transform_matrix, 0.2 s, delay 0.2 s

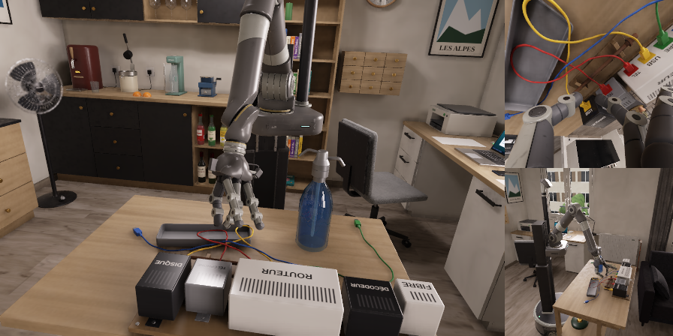R 556 -273 927, 38 -21 -90, 88 37 29, 22, tips 0 -23 176, 30 122 159, 0 22 178, -30 124 157. Base. Camera 1277 -367 1354, -91 21 -36, 21 98 4
matrix: -0.276 0.881 0.385 0.556 0.903 0.374 -0.209 -0.273 -0.328 0.290 -0.899 0.927; gripper: 0.022; thumb: 0.000 -0.023 0.176; index: 0.030 0.122 0.159; middle: 0.000 0.022 0.178; ring: -0.030 0.124 0.157
base: 0.000 0.000 0.000

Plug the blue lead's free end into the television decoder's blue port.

matrix: 0.193 0.929 0.317 0.497 0.955 -0.104 -0.279 -0.367 -0.226 0.356 -0.906 0.917; gripper: 0.023; index: 0.030 0.125 0.157; ring: -0.030 0.125 0.157
